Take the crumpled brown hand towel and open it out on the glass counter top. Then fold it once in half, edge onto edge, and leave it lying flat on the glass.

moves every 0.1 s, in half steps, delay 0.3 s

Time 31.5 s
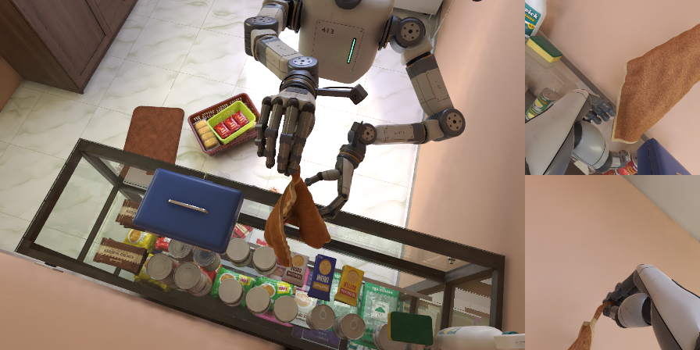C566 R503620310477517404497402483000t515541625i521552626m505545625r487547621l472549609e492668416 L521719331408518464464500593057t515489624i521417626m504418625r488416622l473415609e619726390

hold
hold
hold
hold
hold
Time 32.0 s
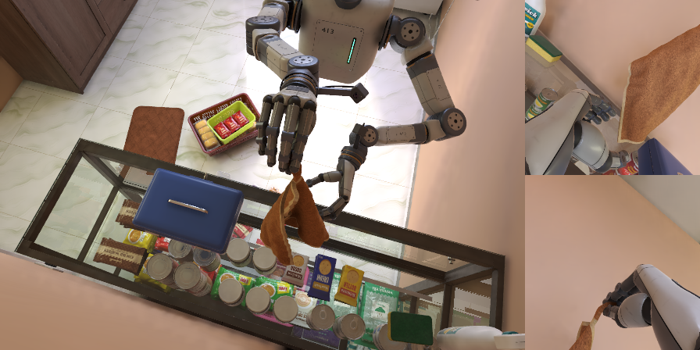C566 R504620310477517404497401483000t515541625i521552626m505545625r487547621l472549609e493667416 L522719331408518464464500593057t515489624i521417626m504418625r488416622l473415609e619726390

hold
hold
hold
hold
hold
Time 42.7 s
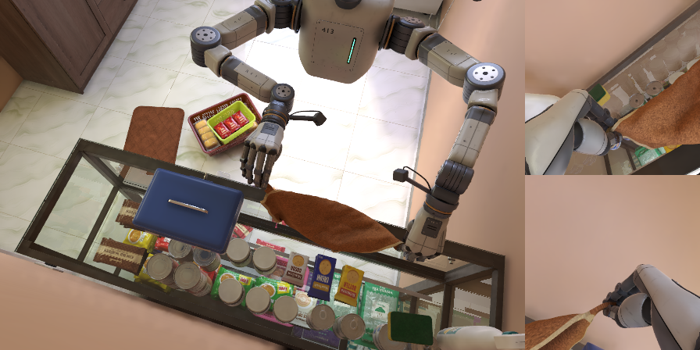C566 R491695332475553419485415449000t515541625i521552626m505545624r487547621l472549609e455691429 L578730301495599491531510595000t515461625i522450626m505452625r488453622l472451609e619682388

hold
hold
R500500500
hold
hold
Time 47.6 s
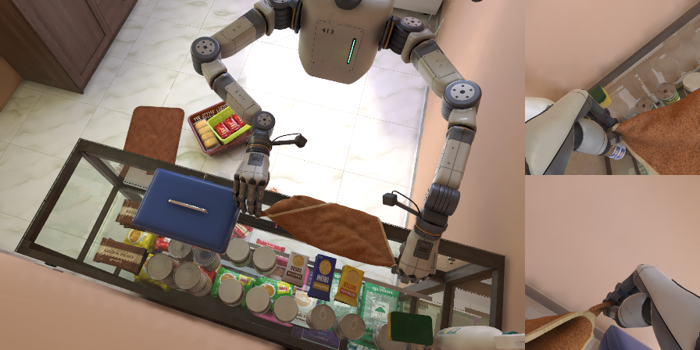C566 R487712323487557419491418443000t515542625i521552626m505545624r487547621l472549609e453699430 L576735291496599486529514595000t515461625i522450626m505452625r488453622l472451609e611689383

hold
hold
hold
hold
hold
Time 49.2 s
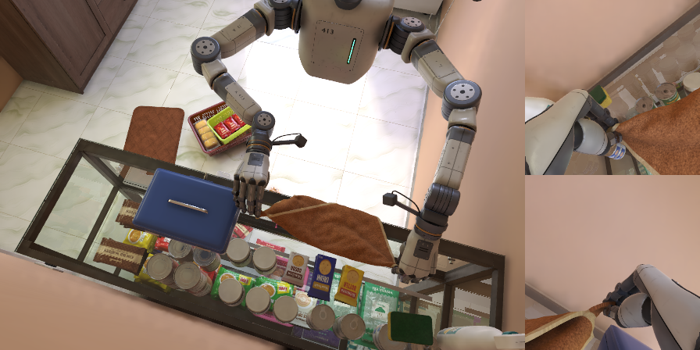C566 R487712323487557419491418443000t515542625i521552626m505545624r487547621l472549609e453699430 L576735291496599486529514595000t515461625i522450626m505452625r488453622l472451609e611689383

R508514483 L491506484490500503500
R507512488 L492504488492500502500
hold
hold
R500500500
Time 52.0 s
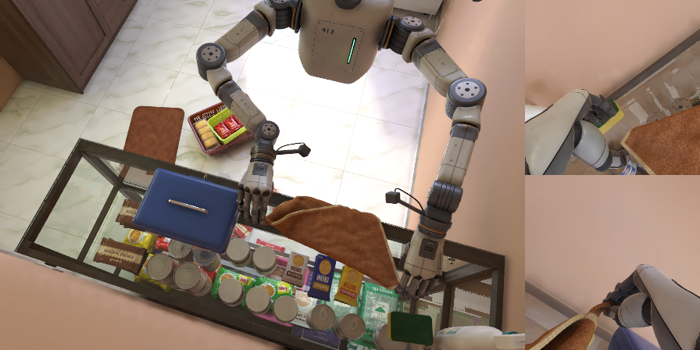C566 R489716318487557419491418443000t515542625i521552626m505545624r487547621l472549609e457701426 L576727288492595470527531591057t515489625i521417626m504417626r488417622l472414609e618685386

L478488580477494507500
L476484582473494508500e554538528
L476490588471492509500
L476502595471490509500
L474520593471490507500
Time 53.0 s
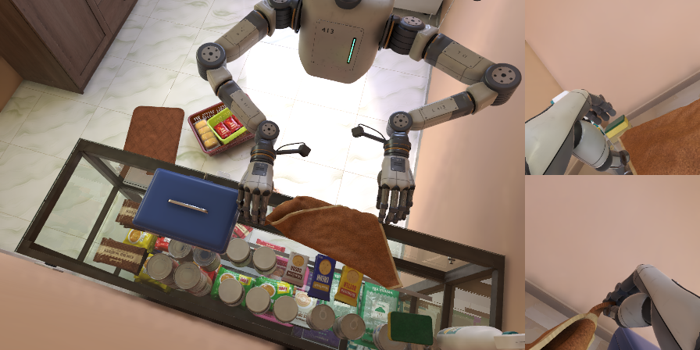C566 R489716318487557419491418443000t515542625i521552626m505545624r487547621l472549609e457700426 L565725329489569428511573568057t515489625i521417626m504417626r488417622l472414609e637695397

L485542555486492502500e457562475
L489530534490494503500e476556488
L495518518e489534497
R500498500
hold
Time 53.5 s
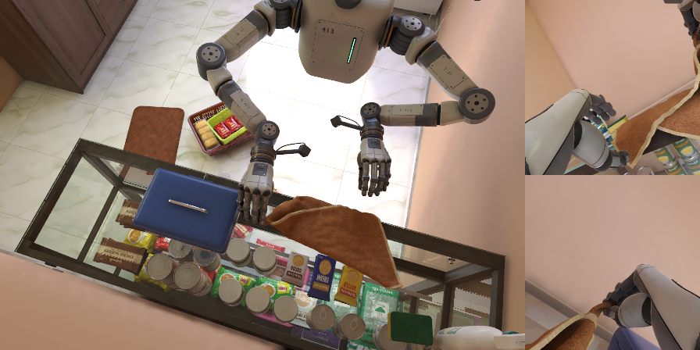C566 R489716318487558419491418443000t515542625i521552626m505545624r487547621l472549609e457701426 L560737347492554416505584554057t515489625i521417626m504417626r488417622l472414609e627709389

hold
hold
L503506495496500499500t500503500i500498500m500497500r500497500l500498500
L505514490492502500500t500510500i500491500m500490500r500490500l501493499e504516507
L509526483486502502500i500491500l501494499e512528511
L513534475482502503500e508532512
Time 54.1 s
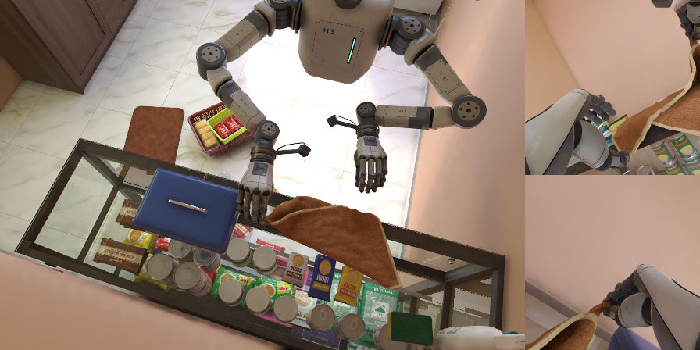C566 R489716318487557419491418443000t515542625i521552626m505545624r487547621l472549609e457700426 L560739348492552415505585552058t515490625i521416626m504416626r488416622l472414609e627710389

L514540469478504502500l500497499e503534512
L515542466476506503500e502536512
L511534467480504502500
L505524469486504502500
L501514468490504503500
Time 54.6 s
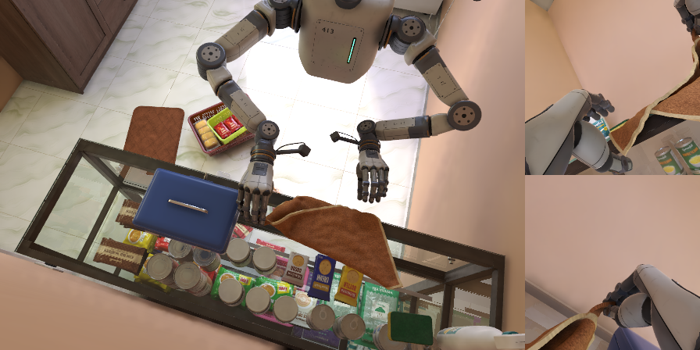C566 R489716318487557419491418443000t515542625i521552626m505545624r487547621l472549609e457700426 L563748341488536407505593536077t515499625i521407626m504407626r488407622l473406607e628719392

L499508469492502502500
L497502470494500500500
L496502474496500499500
L498500480496500501500
L498500488
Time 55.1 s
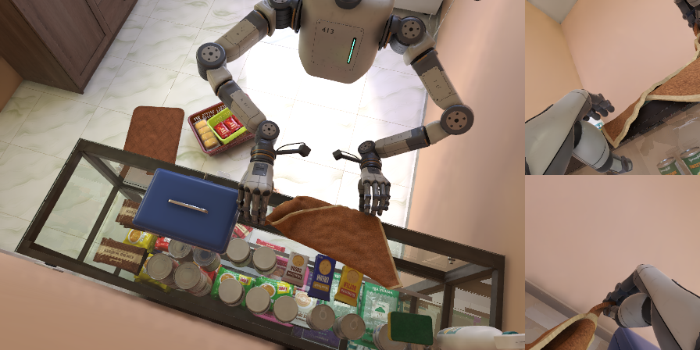C566 R489716318487557419491418443000t515542625i521552626m505545624r487547621l472549609e457700426 L563751332485526405504596526077t515500625i521407626m504407626r488407622l473405607e625722392

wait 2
L500500500
hold
Lt500497500i500504500m500505500r500505500l500504502
L501498502
L503494503t500497500i500504500m500505500r500505500l500504501
L503490503t500497500i500504500m500505500r500505500l500507501
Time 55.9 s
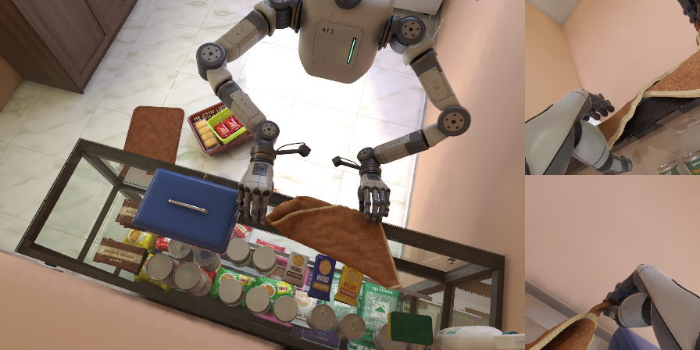C566 R489716318487557419491418443000t515542625i521552626m505545624r487547621l472549609e457700426 L563751329485525404504597524077t515499625i521408626m504407626r488407622l473405607e624723391

L502488501t500497500i500504500m500505500r500505500
L502488501t500497500i500504500m500505500r500505500l500506500
L502490501t500497500i500504500m500505500r500505500l500504500
L502490501t500497500i500504500m500505500r500505500l500504500
L502488501t500497500i500505500m500505500r500505500l500505500
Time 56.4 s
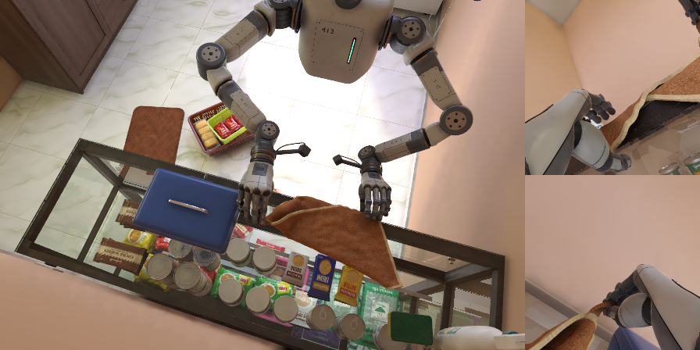C566 R489716318487557419491418443000t515542625i521552626m505545624r487547621l472549609e457700426 L563749330485525404504597524064t515495625i521415626m504416626r488416622l473415609e625721392

L501490504t500496500i500505500m500506500r500505500
L502492508i500505500m499506500r500505500l500504500
L504494507t500496500i500505500m499506500r500505500l500505500
L504496507t500495500i500505500m500506500r500505500
L503496510t500495500i500506500m500506500r500505500l500505500
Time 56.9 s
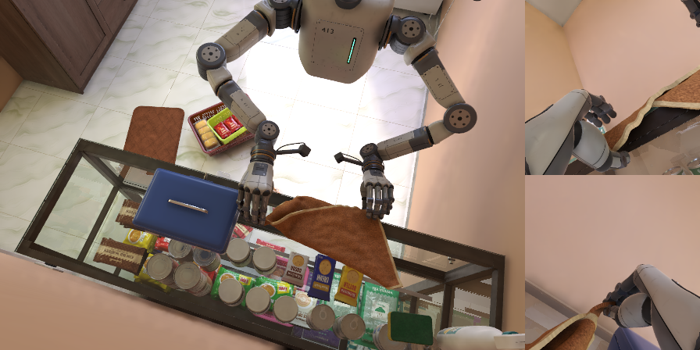C566 R489716318487557419491418443000t515542625i521552626m505545624r487547621l472549609e457700426 L564746331485525404504597524051t515490625i521422626m504425626r488424622l473423609e627720392

L503496510t500494500i500506500m500506500r500505500l500505500e502494499
L502496508t500494500i500506500m500506500r500505500l500505500
L502496508t500494500i500506500m500506500r500505500l500505500
L502496508t500494500i500506500m500506500r500505500l500505500
L502496508t500493500i500506500m500506500r500505500l500505500
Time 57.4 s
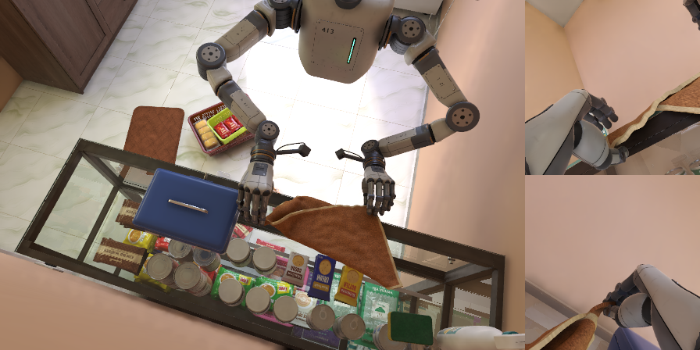C566 R489716318487557419491418443000t515542625i521552626m505545624r487547621l472549609e457700426 L565745333485525404504597524034t515482625i521431626m504434626r488432622l473431609e628719393

L502498506t500493500i500506500m500506500r500505500l500505500
L501502504t500493500i500506500m500506500r500505500l500505500
L501504504t500493500i500506500m500506500r500506500l500505500
L501504504t500493499i500507499m500506499r500506500l500505500
L501504504t500493499i500507499m500506499r500506500l500505500
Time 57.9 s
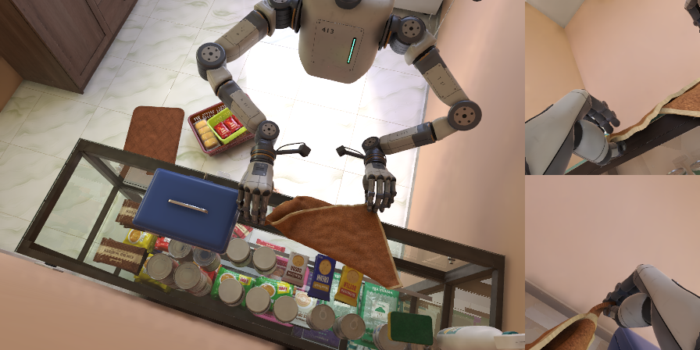C566 R489716318487557419491418443000t515542625i521552626m505545624r487547621l472549609e457700426 L565744335485525404504597524015t515472625i521440626m504444626r488440622l472439609e629719393

L501506502t500494500i500506500r500506500l500506500
Li500505500m500503500r500506500l500506500
Lt500493500i500505499l501505500
Lt501489497i500506498m501504498
Lt503472489i499514494m501508495
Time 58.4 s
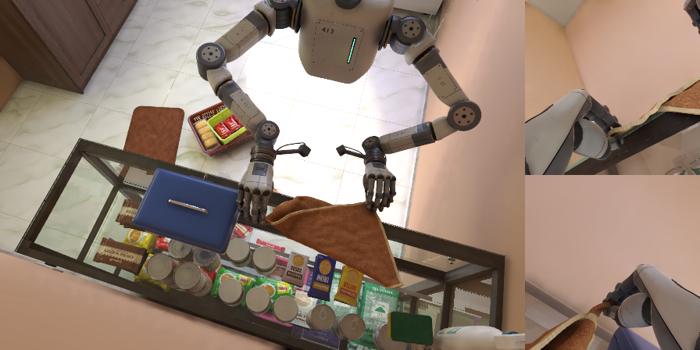C566 R489716318487557419491418443000t515542625i521552626m505545624r487547621l472549609e457700426 L566745336485525404504597524001t515466625i521448626m504451626r488449622l472447609e629719393

Lt505459479i497523489m502512493
Lt505455474i495525487m502513492
Lt504457475m502510494
Lm502509495
hold
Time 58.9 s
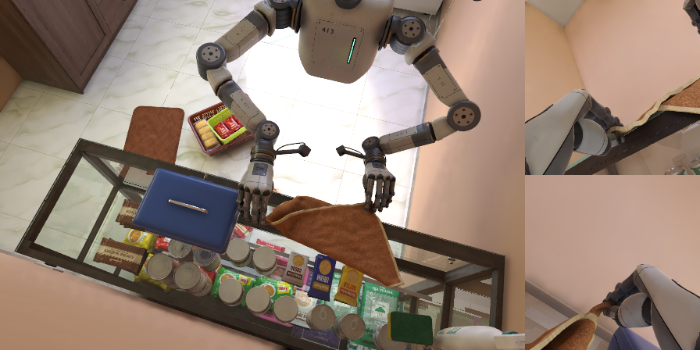C566 R489716318487557419491418443000t515542625i521552626m505545624r487547621l472549609e457700426 L566745336485525404504597524000t516462625i523449626m503455624r488453622l473451609e629719393

hold
R501492504 L502488501504502499500
R503484510502500499500 L507472502508502498500
R505470517504500499500 L511450503516504497500
R507458525504500501500 L514432504524506497500
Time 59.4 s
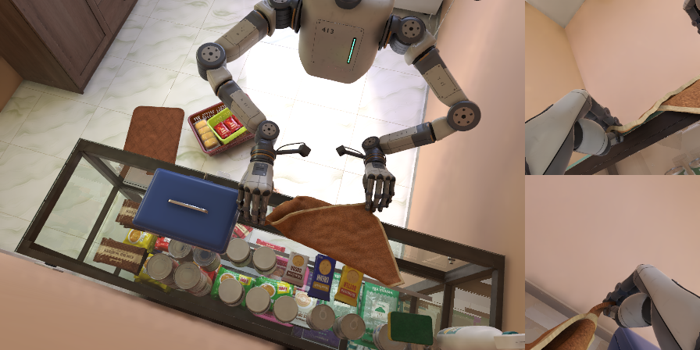C566 R489716318487558419491418443000t515542625i521552626m505545624r487547621l472549609e457700426 L566745336485525404504597525000t516462625i522448626m505455625r488453622l473451609e630719394

R507448531506500500500 L517418508528506496500e561438542
R508444533506500498500 L519412507530508495500e557440552
R510442533506500498500 L519410507532508495500e554448557
R510444535506500500500e497478509 L519412507532508497500e544458556
R513448542506500500500e492458523 L519418507530508497500
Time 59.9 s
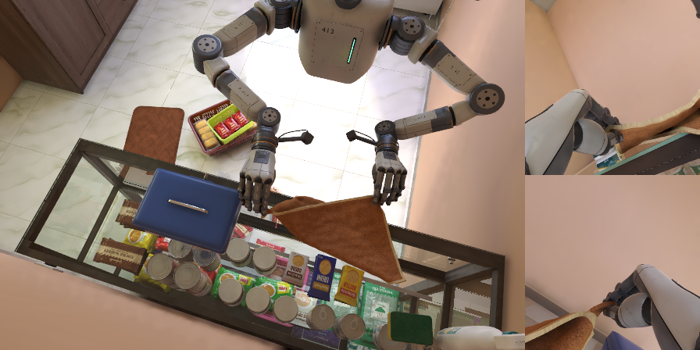C566 R491705325487561422491421440000t515542625i521552626m505545624r487547621l472549609e454692430 L569729337482544412508590543000t516462625i522448626m505455625r488453622l473451609e644705403

R512454548506500498500 L518424505530506495500
R516450560506500498500 L519422507530506497500
R521454569508500500500 L519422507530506497500
R523454577508500500500e493462533 L519422507530506497500
R523452579506500500500e494460535 L517422508533508499500
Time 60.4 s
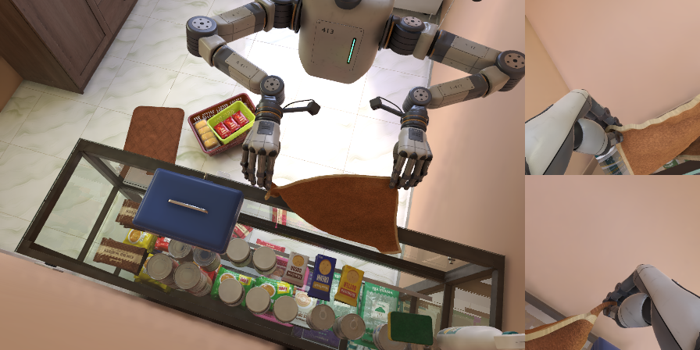C566 R494691336488565425490424436000t515542625i521552626m505545624r487547621l472549609e451682436 L574706339478568430513573567000t516462625i522448626m505455625r488453622l473451609e652696415

R524454574506500500500e497464532 L515424508531508499500
R522460568506500498500e500468527 L515430508529506498500
R516468554506500498500 L512448507522504498500
R510478535 L506466505515504500500
R505490517 L502484501508502500500
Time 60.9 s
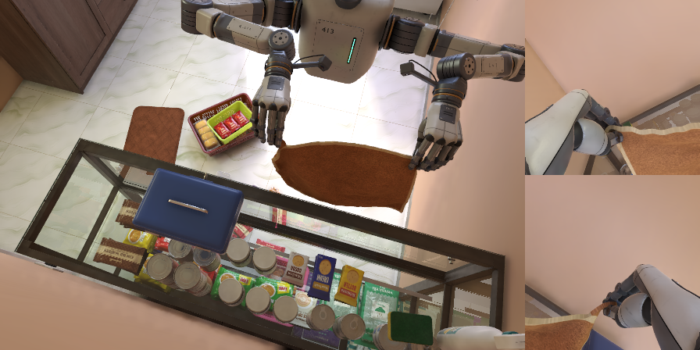C566 R500678357488569429489428432000t515542625i521552626m505545624r487547621l472549609e450673445 L579685342474584453518552583000t516462625i522448626m505455625r488453622l473451609e649688412

L502494499
hold
L500500500
hold
hold
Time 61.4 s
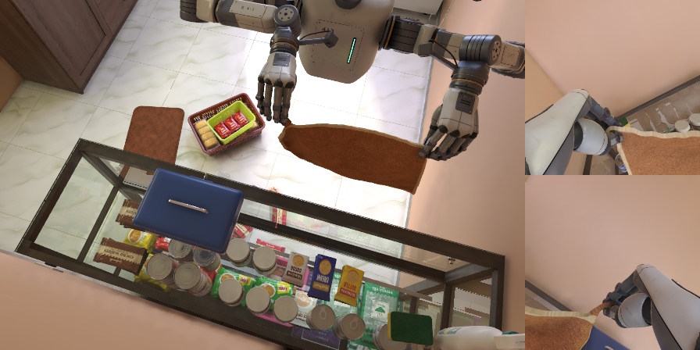C566 R502675364489571430489429430000t515542625i521552626m505545624r487547621l472549609e450670447 L580678343474589462520544587000t516462625i522448626m505455625r488453622l473451609e647684410

hold
hold
hold
hold
hold
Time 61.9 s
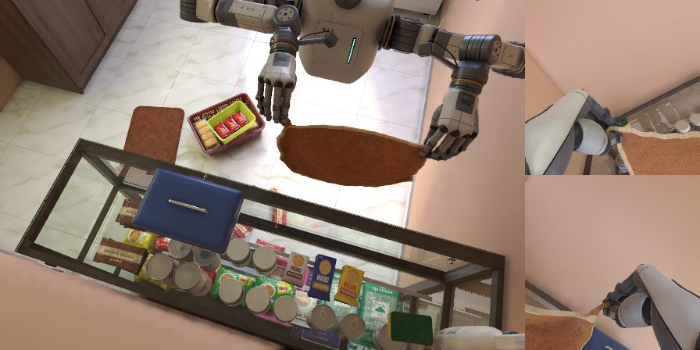C566 R502675364489571430489429430000t515542625i521552626m505545624r487547621l472549609e450671447 L580678343474588461520544587000t516462625i522448626m505455625r488453622l473451609e647684410

hold
hold
hold
hold
hold
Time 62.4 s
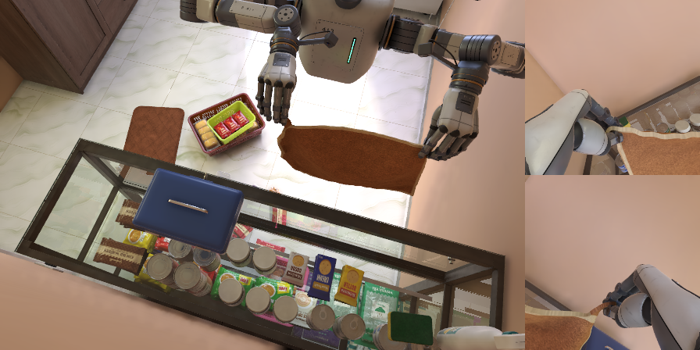C566 R502675364489571430489429430000t515542625i521552626m505545624r487547621l472549609e450671447 L580678343474588461520544587000t516462625i522448626m505455625r488453622l473451609e647684410

hold
hold
hold
hold
hold
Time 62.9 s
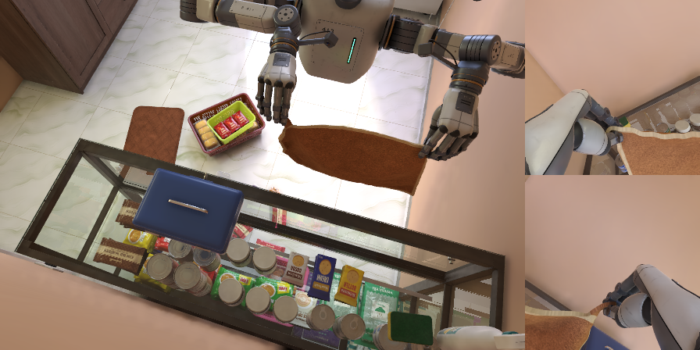C566 R502675364489571430489429430000t515542625i521552626m505545624r487547621l472549609e450671447 L580678343474588461520544587000t516462625i522448626m505455625r488453622l473451609e647684410

hold
hold
hold
hold
hold
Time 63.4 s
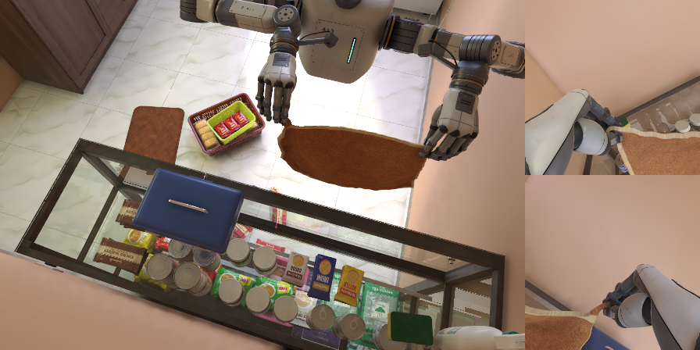C566 R502675364489571430489429430000t515542625i521552626m505545624r487547621l472549609e450671447 L580678343474588461520544587000t516462625i522448626m505455625r488453622l473451609e647684410

hold
hold
hold
hold
hold
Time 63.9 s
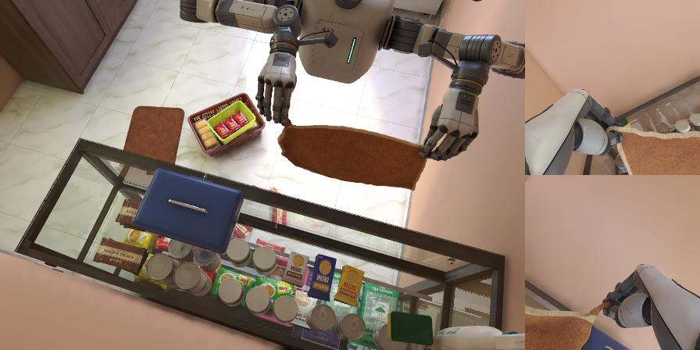C566 R502675364489571430489429430000t515542625i521552626m505545624r487547621l472549609e450671447 L580678343474588461520544587000t516462625i522448626m505455625r488453622l473451609e647684410

hold
hold
hold
hold
hold
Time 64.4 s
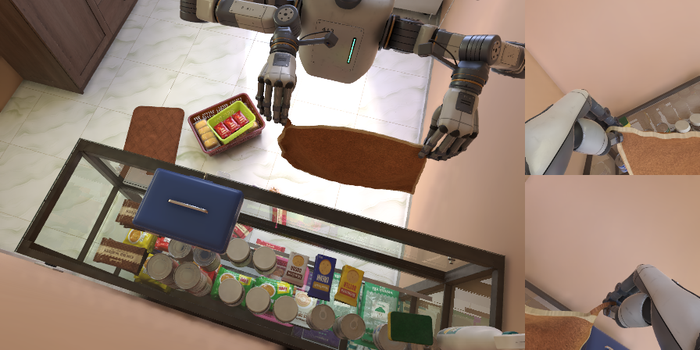C566 R502675364489571430489429430000t515542625i521552626m505545624r487547621l472549609e450671447 L580678343474588461520544587000t516462625i522448626m505455625r488453622l473451609e647684410

hold
hold
hold
hold
R501512502 L500512500
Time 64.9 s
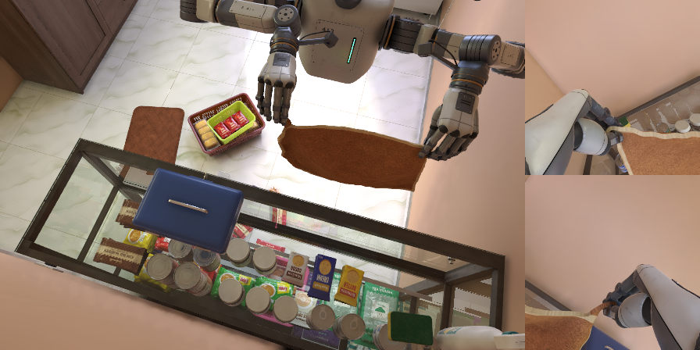C566 R502675364489571430489429430000t515542625i521552626m505545624r487547621l472549609e450671447 L580678343474588461520544587000t516462625i522448626m505455625r488453622l473451609e647684410

R499528502502502499500 L500528500
R495550506 L499552498499500498500
R493570506504504499500 L501574498497500497500
R493584506504506501500e495526489 L501588498497502497500
R493592506504506501500e495528489 L499596498497502497500
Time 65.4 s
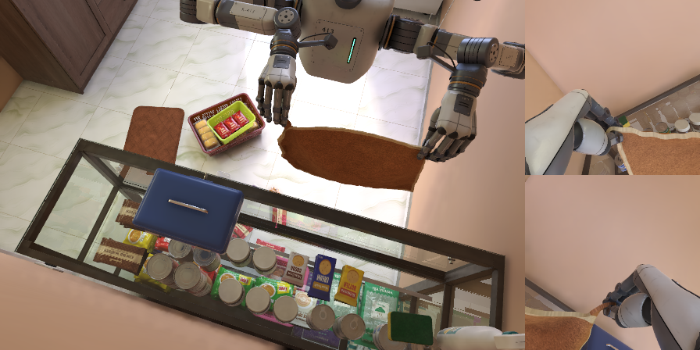C566 R502679364488571431488430430000t515542625i521552626m505545624r487547621l472549609e449673446 L580682343474588461520544587000t516462625i522448626m505455625r488453622l473451609e649687412

R492592502504506499500e495532485 L498596494497500497500
R490588495504506501500e498534480 L497590488497500497500
R489574476506506505500e503528474 L493578475498500494500
R487562456506506507500e509526468 L486568460502500493500
R483552436505506509500e516522464 L482556447505500494500
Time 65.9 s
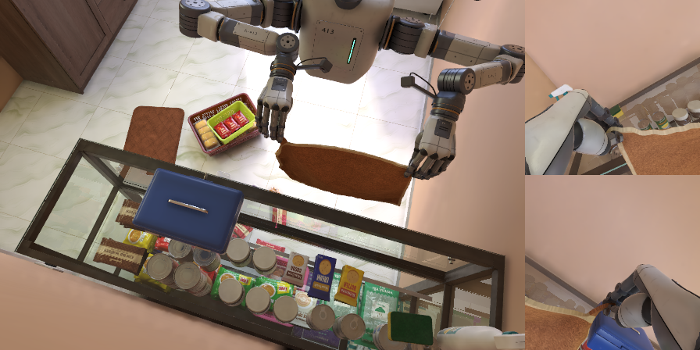C566 R500702366485573434484432428000t515542625i521552626m505545624r487547621l472549609e448681442 L580707342477588459522546586000t516462625i522448626m505455625r488453622l473451609e653696417

R482544424503506510500e522518462 L480550439505500494500e471488452
R483538422503506512500e526516461 L479544437502500493500e466486450
R481534422502504512500e530516460 L479538437500500494500
R480528420498504509500e527516465 L479532435
R480522420498502507500e528516467 L478522433499500498500
